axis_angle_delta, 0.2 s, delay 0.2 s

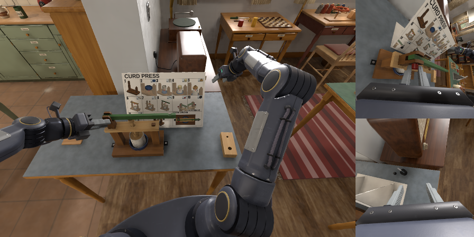R 653 -453 189, 51 17 -84, 2 -98 -18, 60. L 489 141 227, 40 -70 -59, -17 -69 70, 16. Base. Head -17 50. Camera 45 -22 711, 61 -19 -77, -30 -95 0

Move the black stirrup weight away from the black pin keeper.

right position: 0.5 1.5 -3.0; rotation: 0.63 0.08 -0.77 27.2
left position: 0.2 -0.2 0.0; rotation: -0.39 -0.79 0.47 0.2; gripper: 0.1
